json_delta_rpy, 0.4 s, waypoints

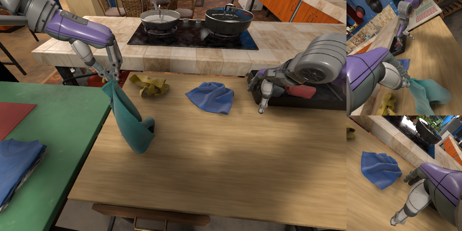R 545 -276 962, 0 0 -100, 100 -6 0, 90, tips 15 -6 124, 21 99 126, 4 99 125, -13 100 122. L 475 147 1096, 3 -12 -99, -27 96 -13, 0, tips 15 -40 125, 21 -55 127, 5 -46 124, -13 -47 122. Base. Head 0 49. Camera 167 0 1304, 66 0 -75, 0 -100 0

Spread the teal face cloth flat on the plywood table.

{"right": {"position": {"x": 0.3, "y": 0.4, "z": 0.4}, "thumb": {"thumb_x": 0.1, "thumb_y": 0.0, "thumb_z": -0.3}, "index": {"index_x": 0.1, "index_y": 0.0, "index_z": 0.0}, "middle": {"middle_x": 0.0, "middle_y": 0.5, "middle_z": -0.1}, "ring": {"ring_x": -0.1, "ring_y": 0.2, "ring_z": 0.0}}, "left": {"position": {"x": 6.9, "y": -22.1, "z": 55.7}, "rotation": {"roll": -3.2, "pitch": -1.0, "yaw": 0.0}, "thumb": {"thumb_x": 2.2, "thumb_y": -25.7, "thumb_z": -10.7}, "index": {"index_x": -1.7, "index_y": 16.4, "index_z": -6.5}, "middle": {"middle_x": 0.2, "middle_y": 3.2, "middle_z": -1.8}, "ring": {"ring_x": 0.0, "ring_y": -0.5, "ring_z": 0.0}}, "base": {"forward": -0.1, "left": 0.6, "turn_left": 0.0}}
